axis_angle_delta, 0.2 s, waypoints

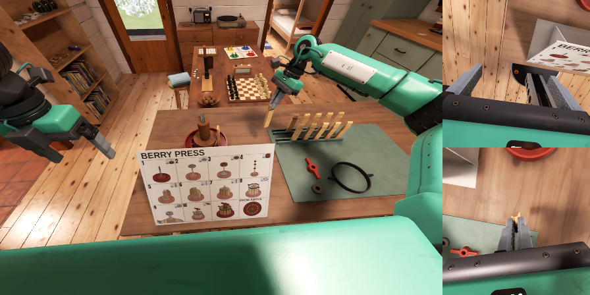R 633 -261 239, -11 32 -94, 94 33 1, 7. L 349 298 336, 0 0 -100, 1 -100 0, 110. Base. Camera 130 -6 616, 61 -5 -79, -8 -100 0

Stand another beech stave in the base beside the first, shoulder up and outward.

right position: -2.4 5.8 -0.3; rotation: 0.02 0.00 1.00 9.3; gripper: 0.0
left position: 0.0 0.0 0.0
base: 0.0 0.0 0.0
